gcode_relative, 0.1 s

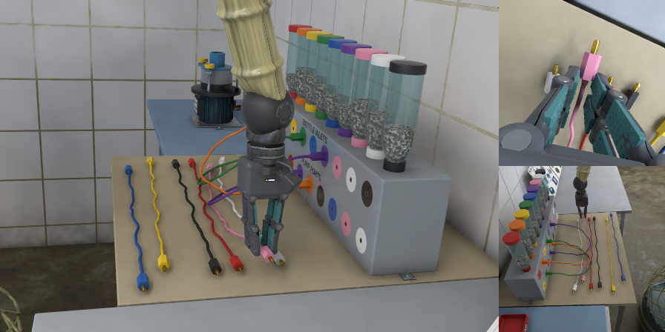R 674 -463 53, -1 -5 -100, -100 1 1, 18. Base. Camera 327 -1335 503, 32 89 -32, 94 -32 5

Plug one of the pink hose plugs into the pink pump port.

G91 G1 X4.0 Y6.0 Z6.4 A0.0 B0.0 C4.0 S8.7
